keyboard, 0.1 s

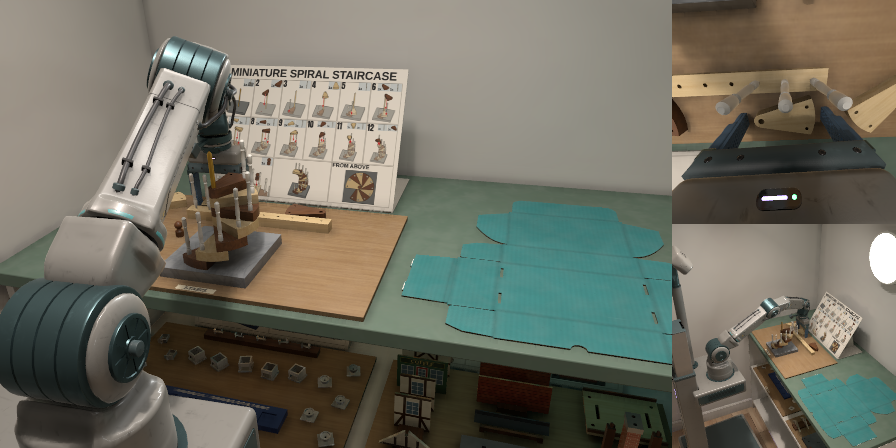R -256 489 1118, 0 100 -1, -97 0 25, 104. Camera 511, -1 44 90, 100 3 0

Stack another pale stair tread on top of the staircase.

> x40
